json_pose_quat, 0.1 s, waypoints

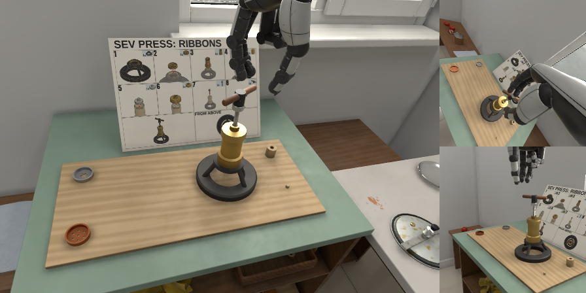R 695 -122 341, -1 0 -100, 95 32 -1, 42, tips 21 35 177, 34 98 178, 9 98 178, -14 57 94, -30 56 85. Camera 343 163 559, 64 -40 -65, -46 -88 10
{"arm": {"position": [0.695, -0.122, 0.341], "rotation": [0.004, -0.585, -0.811, 0.002], "gripper": 0.042, "thumb": [0.021, 0.035, 0.177], "index": [0.034, 0.098, 0.178], "middle": [0.009, 0.098, 0.178], "ring": [-0.014, 0.057, 0.094], "little": [-0.030, 0.056, 0.085]}}

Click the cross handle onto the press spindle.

{"done": true}
